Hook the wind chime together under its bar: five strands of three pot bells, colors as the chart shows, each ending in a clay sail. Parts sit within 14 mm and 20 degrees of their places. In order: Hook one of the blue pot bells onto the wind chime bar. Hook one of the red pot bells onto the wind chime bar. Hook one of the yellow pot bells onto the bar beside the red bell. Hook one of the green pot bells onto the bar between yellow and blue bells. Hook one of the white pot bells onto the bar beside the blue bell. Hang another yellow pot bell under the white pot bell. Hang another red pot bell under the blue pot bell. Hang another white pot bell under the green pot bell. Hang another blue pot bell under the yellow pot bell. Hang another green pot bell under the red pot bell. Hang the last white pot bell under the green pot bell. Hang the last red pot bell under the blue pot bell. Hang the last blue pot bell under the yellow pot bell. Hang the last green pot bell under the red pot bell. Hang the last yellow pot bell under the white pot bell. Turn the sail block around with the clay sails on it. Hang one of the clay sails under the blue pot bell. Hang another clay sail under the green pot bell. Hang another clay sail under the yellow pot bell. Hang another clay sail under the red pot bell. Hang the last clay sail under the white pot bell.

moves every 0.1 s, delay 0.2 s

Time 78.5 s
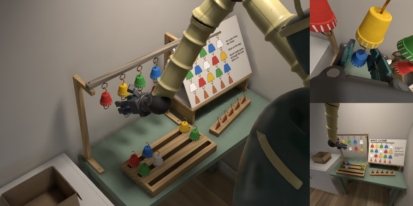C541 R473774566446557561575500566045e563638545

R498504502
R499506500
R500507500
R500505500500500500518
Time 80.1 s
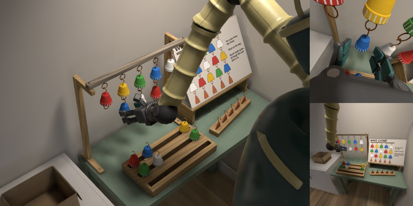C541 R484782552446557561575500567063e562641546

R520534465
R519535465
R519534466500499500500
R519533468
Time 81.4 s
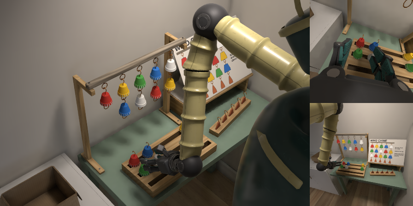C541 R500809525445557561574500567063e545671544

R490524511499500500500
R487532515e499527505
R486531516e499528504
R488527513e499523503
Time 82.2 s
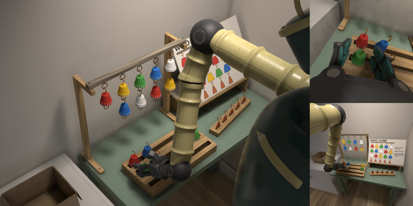C541 R491828534445558560574500567063e544687546

R500502501
hold
R500500500500500500473
hold
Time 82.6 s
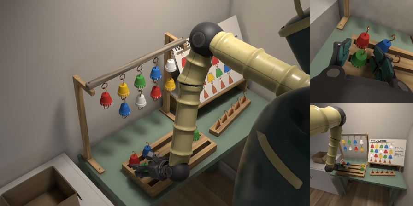C541 R491830535445558560574500567063e544688546

hold
hold
hold
hold
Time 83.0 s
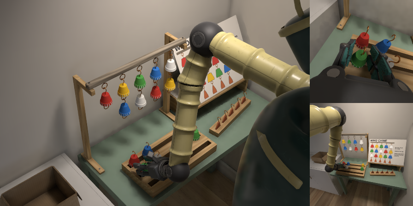C541 R491830535445558560574500567044e544688546

R500492500
R499482500
R495467501
R491455503
R484451506e509453498
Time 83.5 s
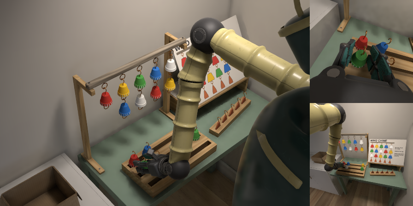C541 R490819535445558560574500567044e545680546

R478451507e509454495
R472453510e507457491
R468455511e507461490
R466458512500501500500e506466490
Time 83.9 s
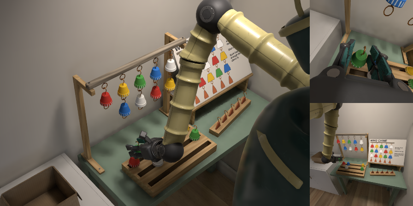C541 R479798539445558560574500567044e548660543

R466460514e505469489
R467461516e506472490
R471464517e507475492
R479473515e506482495
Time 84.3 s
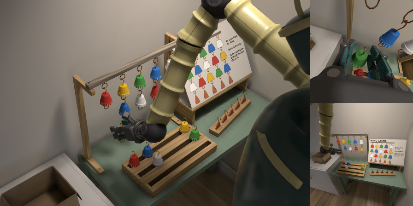C541 R465780546446558561575500566044e551646538

R488483511e504490497
R495492506e502496499
Re501499500
hold
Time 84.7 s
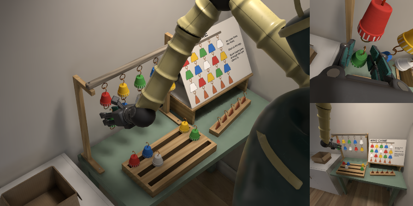C541 R460774550446558561575500567044e552640537

hold
R497500503501500500500
R494500507
R492500509
R492500508
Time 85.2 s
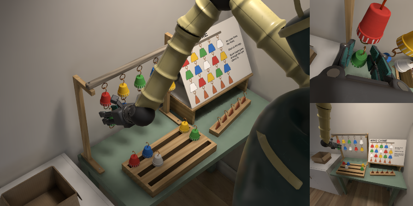C541 R459774551445557561575500567044e552641537

R494501506
R497503503
R498505501
R499506500
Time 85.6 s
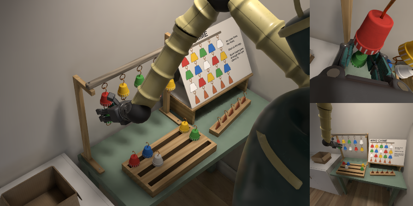C541 R456775554446557561575500567044e551642537

R500506500
R500505500500500500518
hold
hold
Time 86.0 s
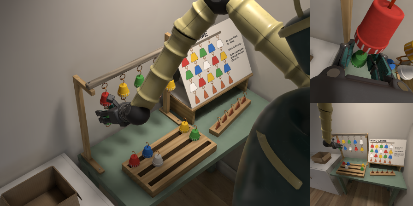C541 R456777555446557561575500567045e550644537

hold
hold
hold
R505501495
R511502489
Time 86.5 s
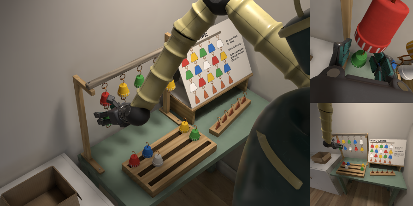C541 R456777555446557561575500567062e550644537

R519503479e502498501
R528505472e502498501
R535510472e501502503
R539516477
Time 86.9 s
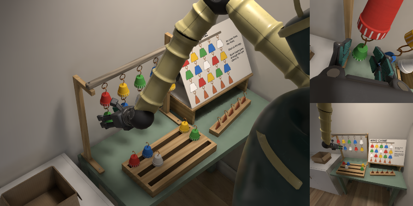C541 R462779548446558561575500567062e551643537

R542523485
R543527493
R543528498
R543529499
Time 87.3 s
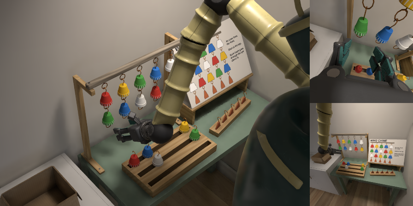C541 R482788539445557561574500567062e552648542

R542529499e506526518
R542529499500499500500
R540527499
R537525500
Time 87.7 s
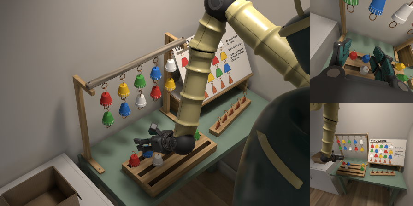C541 R499799538445557561574500567062e555660549

R527518500
R516511499
R507505500
R502502499
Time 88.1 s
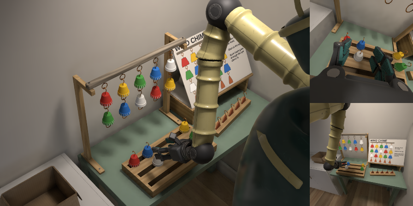C541 R513809538445557560574500568062e556668553

hold
hold
R497505503
R494512506
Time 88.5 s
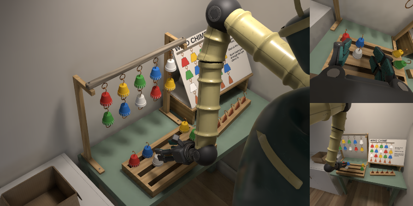C541 R514810538445557561574500567062e556669553

R489523511
R486531514
R486532514
R488527513
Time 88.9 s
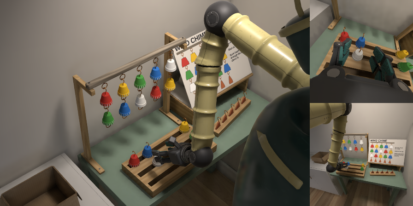C541 R508821543445557561574500567062e554677554

R492518509
R495511505
R497507503
R498504502
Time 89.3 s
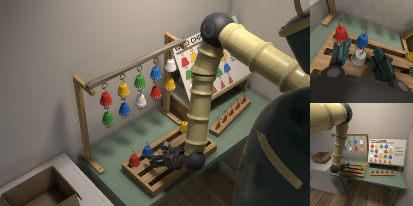C541 R505828547445557561574500567062e553684554

R499502500
hold
hold
R500499500500501500473
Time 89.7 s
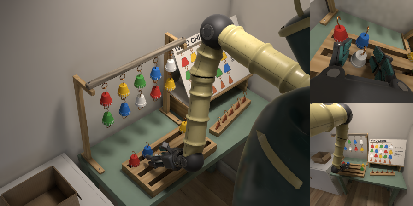C541 R505829547445557561574500567062e553686554

hold
hold
hold
hold
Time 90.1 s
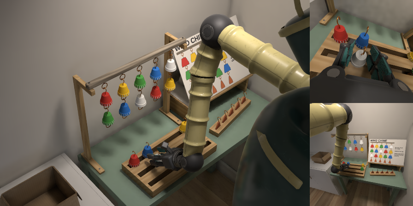C541 R505829547445557561575500567044e553685554

R500500500
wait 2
R499494500e503496502
R498486500
R496473500
R494462500
R490457500
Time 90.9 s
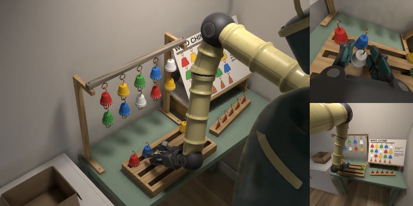C541 R504825548445557561574500567044e554679554

R485457499
R478462498
R470469497
R463479495e492483486
